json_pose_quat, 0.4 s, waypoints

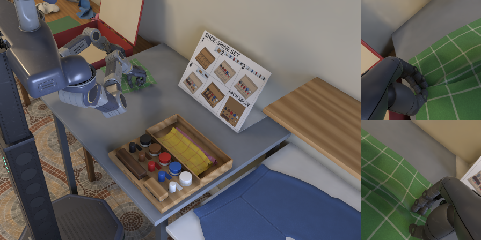R 523 189 16, 3 5 -100, 100 0 3, 21, tips 14 19 125, 24 53 126, 6 56 126, -10 41 66, -21 39 60. L 531 380 13, 3 -6 -100, -100 -3 -3, 0, tips 18 -44 120, 23 -59 124, 6 -56 123, -11 -43 56, -22 -42 51. Base. Camera -294 -1252 1290, 45 59 -67, 82 -58 4
{"right": {"position": [0.523, 0.189, 0.016], "rotation": [0.010, -0.706, -0.708, -0.029], "gripper": 0.021, "thumb": [0.014, 0.019, 0.125], "index": [0.024, 0.053, 0.126], "middle": [0.006, 0.056, 0.126], "ring": [-0.010, 0.041, 0.066], "little": [-0.021, 0.039, 0.060]}, "left": {"position": [0.531, 0.380, 0.013], "rotation": [0.010, 0.716, -0.697, 0.032], "gripper": 0.000, "thumb": [0.018, -0.044, 0.120], "index": [0.023, -0.059, 0.124], "middle": [0.006, -0.056, 0.123], "ring": [-0.011, -0.043, 0.056], "little": [-0.022, -0.042, 0.051]}, "base": [0.000, 0.000, 0.000]}

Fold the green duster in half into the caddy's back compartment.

{"right": {"position": [0.521, 0.188, 0.011], "rotation": [0.009, -0.706, -0.707, -0.026], "gripper": 0.000, "thumb": [0.016, 0.037, 0.122], "index": [0.022, 0.044, 0.123], "middle": [0.006, 0.047, 0.122], "ring": [-0.010, 0.041, 0.064], "little": [-0.021, 0.039, 0.058]}, "left": {"position": [0.530, 0.379, 0.007], "rotation": [0.015, 0.716, -0.697, 0.029], "thumb": [0.018, -0.053, 0.117], "index": [0.022, -0.049, 0.122], "middle": [0.006, -0.050, 0.121]}, "base": [0.000, 0.000, 0.001]}
